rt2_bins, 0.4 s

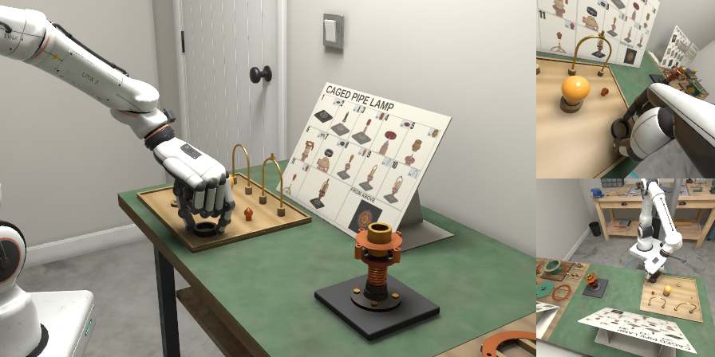R 401 300 31, -1 0 -100, 92 -38 -1, 26, tips 22 34 177, 21 102 178, 9 61 93, -14 58 83, -30 58 75. Camera 477 -853 554, 5 94 -35, 100 -6 -1

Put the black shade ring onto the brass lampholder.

0 134 122 163 128 128 130 232 128 128 128 128 128 128 128 130 126 127 130 126 128 129 126
